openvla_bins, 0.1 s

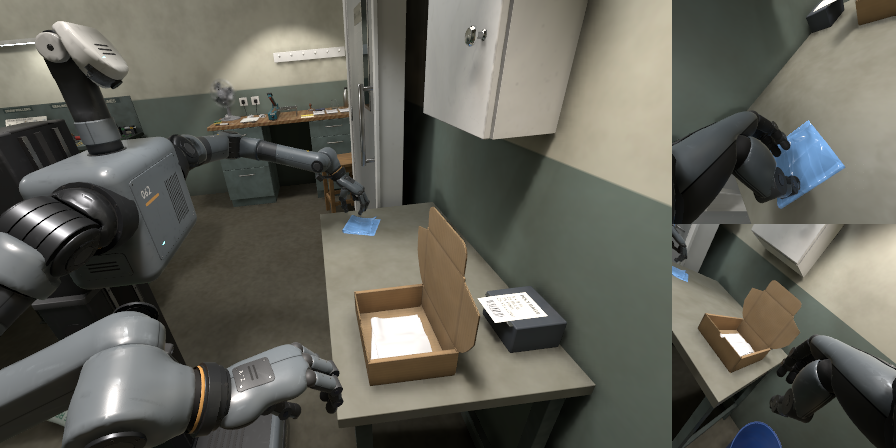R -40 234 417, 38 73 57, 80 -57 19, 28, tips 16 25 124, 26 69 125, 6 69 124, -15 70 121. L 67 -54 1190, 5 87 48, -95 -10 29, 40, tips 17 -18 123, 26 -75 124, 6 -75 125, -13 -40 67. Base. Camera 589, -8 -88 -47

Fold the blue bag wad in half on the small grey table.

128 128 128 128 128 128 75 128 128 128 128 128 128 128 128 128 128 128 128 120 127 130 128 129 126 106 128 128 128 128 128 128 128 128 128 128 128 128 128 128 128
